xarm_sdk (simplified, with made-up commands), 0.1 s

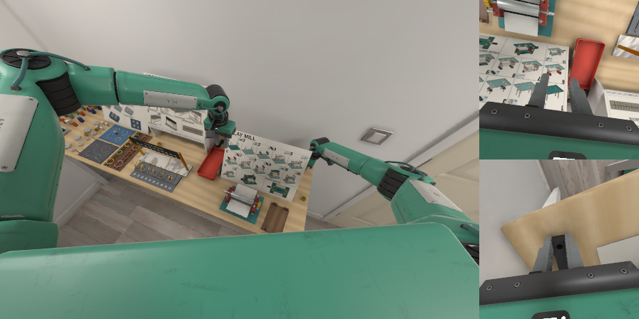R 627 -441 18, 1 1 -100, -81 59 -1, 19. L 578 40 328, 0 0 -100, 45 89 0, 32. Base. Camera 130 -7 840, 58 -4 -82, -6 -100 0
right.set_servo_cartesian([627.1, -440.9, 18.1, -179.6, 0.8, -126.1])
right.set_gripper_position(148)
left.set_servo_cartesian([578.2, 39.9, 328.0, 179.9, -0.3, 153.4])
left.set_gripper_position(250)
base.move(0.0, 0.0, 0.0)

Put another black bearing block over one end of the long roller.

right.set_servo_cartesian([626.5, -440.6, 32.5, -179.9, 0.1, -125.6])
right.set_gripper_position(0)
left.set_servo_cartesian([578.4, 40.0, 328.0, 180.0, -0.3, 153.4])
base.move(-0.1, 0.0, 0.0)
